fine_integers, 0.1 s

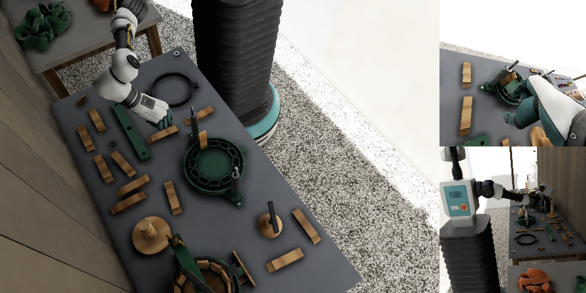R 418 -562 189, 4 -1 -100, 60 80 1, 22, tips 14 21 124, 15 73 126, 7 43 74, -10 40 66, -22 39 59. Base. Camera 1034 -687 1104, -42 24 -87, 50 86 -1
41842,-56161,18922,9765,29448,-1,2194,1445,2102,12416,1501,7292,12566,653,4301,7377,-1008,4026,6575,-2170,3927,5914,0,0,0

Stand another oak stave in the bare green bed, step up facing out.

41930,-56175,18871,9765,29457,0,2208,1458,2080,12417,1496,7285,12563,649,4298,7311,-1009,4029,6588,-2150,3927,5918,123,72,-906
